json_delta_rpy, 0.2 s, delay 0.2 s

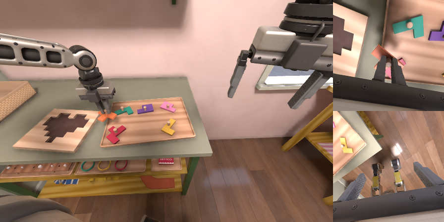R 391 -99 1093, 0 0 -100, 0 -100 0, 110. L 400 378 909, 1 0 -100, 37 -93 1, 13. Base. Camera 119 26 1251, 70 23 -68, 31 -95 0

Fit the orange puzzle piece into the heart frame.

{"left": {"position": {"x": -17.5, "y": 40.8, "z": -0.9}, "rotation": {"roll": -0.2, "pitch": 0.3, "yaw": 5.7}, "grip": 0.09}}
